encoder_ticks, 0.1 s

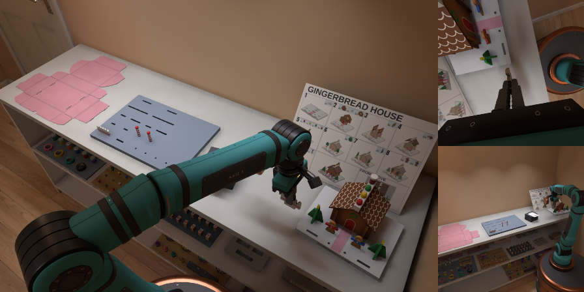R joints 40 -17 118 -8 77 -104, 372 -295 137, -5 -12 -99, -92 40 0, 5. Camera -227 -277 959, 66 21 -72, 25 -97 -5
2500,1857,3391,1963,2921,860,5

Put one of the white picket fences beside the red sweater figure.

2585,1896,3401,1955,2858,788,0
